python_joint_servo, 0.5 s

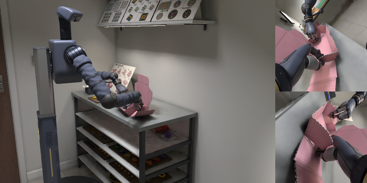R joints 26 40 -49 95 66 -36 -73, 535 -122 871, 56 5 -83, -1 100 6, 0, tips 14 40 124, 24 52 124, 6 53 124, -10 43 56, -22 42 51. L joints 31 42 -50 102 75 -54 -50, 475 104 912, 17 -10 -98, -12 99 -12, 0, tips 15 -40 124, 24 -52 125, 6 -54 125, -10 -41 64, -21 -39 57. Torso joints 810. Base. Camera -213 -1735 1457, 40 89 -23, 91 -41 0
right.servo_j([0.447, 0.691, -0.863, 1.654, 1.155, -0.630, -1.276])
right.gripper.move(0.000)
right.move_thumb(0.014, 0.040, 0.124)
right.move_index(0.024, 0.052, 0.124)
right.move_middle(0.006, 0.053, 0.124)
right.move_ring(-0.010, 0.043, 0.056)
right.move_little(-0.022, 0.042, 0.051)
left.servo_j([0.543, 0.727, -0.874, 1.775, 1.306, -0.937, -0.867])
left.gripper.move(0.000)
left.move_thumb(0.015, -0.040, 0.124)
left.move_index(0.024, -0.052, 0.125)
left.move_middle(0.006, -0.054, 0.125)
left.move_ring(-0.010, -0.041, 0.064)
left.move_little(-0.021, -0.039, 0.057)
torso.move(0.810)
base.move(0.000, 0.000, 0.000)

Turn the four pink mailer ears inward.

right.servo_j([0.450, 0.681, -0.871, 1.625, 1.166, -0.632, -1.293])
right.move_thumb(0.019, 0.061, 0.116)
right.move_index(0.021, 0.044, 0.121)
right.move_middle(0.005, 0.045, 0.120)
left.servo_j([0.632, 0.601, -0.869, 1.459, 1.527, -1.072, -1.039])
left.move_thumb(0.018, -0.060, 0.115)
left.move_index(0.022, -0.043, 0.121)
left.move_middle(0.005, -0.045, 0.120)
left.move_ring(-0.010, -0.041, 0.060)
left.move_little(-0.021, -0.039, 0.053)
